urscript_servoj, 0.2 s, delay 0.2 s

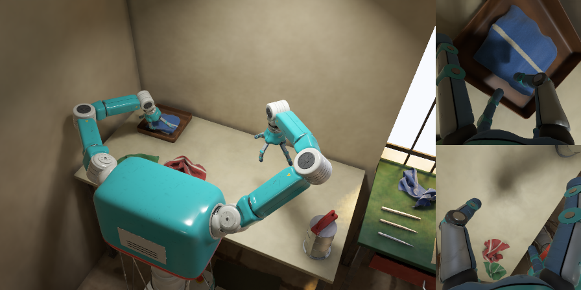R joints 139 73 -115 104 -52 85 71, 424 -276 294, 0 -1 -100, -90 43 0, 109, tips 0 -61 124, 96 0 108, 0 61 123, -96 0 109. L joints 74 71 -72 90 -100 66 39, 582 381 67, 33 1 -95, 94 2 33, 27, tips 0 20 123, 95 0 110, 0 -21 123, -92 0 112. Torso joints 334. Base. Camera -684 -557 1460, 64 30 -71, 43 -90 0
servoj([2.4213, 1.2785, -2.0110, 1.8160, -0.9136, 1.4874, 1.2430]) # right
rq_move(34) # right
set_thumb([0.000, -0.061, 0.124]) # right
set_index([0.096, 0.000, 0.108]) # right
set_middle([0.000, 0.061, 0.123]) # right
set_ring([-0.096, 0.000, 0.109]) # right
servoj([1.2965, 1.2360, -1.2638, 1.5650, -1.7388, 1.1543, 0.6847]) # left
rq_move(200) # left
set_thumb([0.000, 0.020, 0.123]) # left
set_index([0.095, 0.000, 0.110]) # left
set_middle([0.000, -0.021, 0.123]) # left
set_ring([-0.092, 0.000, 0.112]) # left
set_torso([0.334])
set_base([0.000, 0.000, 0.0000])

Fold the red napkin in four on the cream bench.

rq_move(33) # right
set_index([0.096, 0.000, 0.109]) # right
set_middle([0.000, 0.062, 0.123]) # right
set_ring([-0.095, 0.000, 0.109]) # right
servoj([1.3729, 1.2367, -1.2400, 1.5452, -1.6321, 1.3104, 0.6483]) # left
rq_move(201) # left
set_index([0.097, 0.000, 0.108]) # left
set_middle([0.000, -0.020, 0.123]) # left
set_ring([-0.096, 0.000, 0.108]) # left
set_base([0.000, 0.000, -0.0003])
